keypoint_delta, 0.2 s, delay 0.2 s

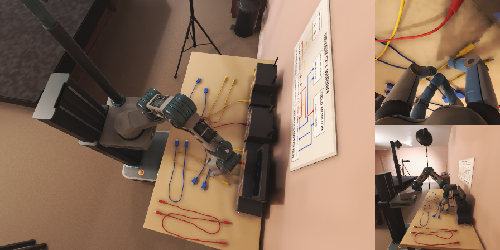R 42 1033 176, -19 98 8, -40 0 -91, 13, tips 0 -16 158, 45 0 158, 0 16 157, 7 0 143. Base. Camera 1064, -9 92 38, 100 10 0

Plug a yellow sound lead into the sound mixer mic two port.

R500504500502501504498501496t500500500i500500500m500500500r500500500 B500500500
